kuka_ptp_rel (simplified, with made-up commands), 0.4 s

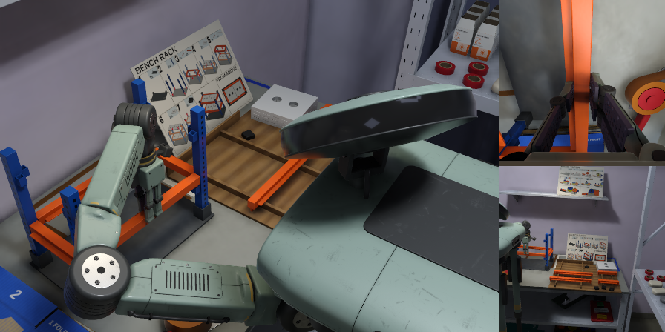R joints -52 106 73 111 69 99 30, 654 -52 169, 0 0 -100, -100 6 0, 22. Torso joints 617. Base. Camera -40 584 1043, 43 -65 -63, -83 -56 2

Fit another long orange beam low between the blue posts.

PTP_REL {A1 -0.01, A2 -0.52, A3 0.80, A4 0.57, A5 0.72, A6 -0.66, A7 -0.20}
GRIP(12.0)
